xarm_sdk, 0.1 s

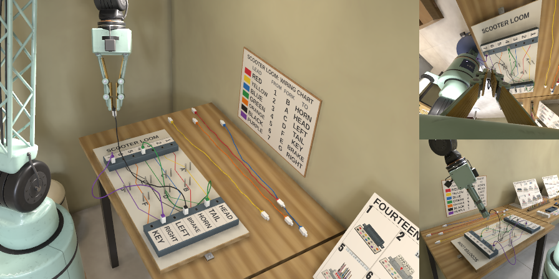R 454 -38 261, -39 -20 -90, 45 -89 0, 12. Camera -566 -784 1029, 75 30 -59, 39 -92 4
arm.set_servo_cartesian([453.6, -37.6, 261.2, -179.7, 26.1, 27.2])
arm.set_gripper_position(56)

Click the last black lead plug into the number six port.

arm.set_servo_cartesian([447.1, -43.0, 237.1, -180.2, 25.2, 20.9])
arm.set_gripper_position(0)
